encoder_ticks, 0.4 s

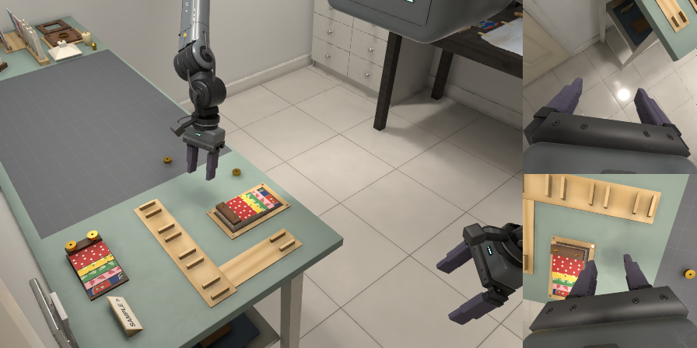R joints 31 66 -82 113 -29 -37 -93, 331 -286 99, 27 11 -96, 37 -93 0, 49. L joints -43 100 -39 129 17 -15 -131, 199 347 173, 36 -32 -88, -69 -73 -1, 94. Torso joints 638. Base. Camera 730 524 830, -45 -62 -64, -80 60 -2
2404,2800,1113,3332,1718,1623,987,49,1558,3183,1602,3515,2240,1883,552,94,638,0,0,2048

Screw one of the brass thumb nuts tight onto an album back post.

2465,2868,1118,3223,1580,1820,761,44,1558,3183,1603,3515,2239,1882,552,94,638,0,0,2048
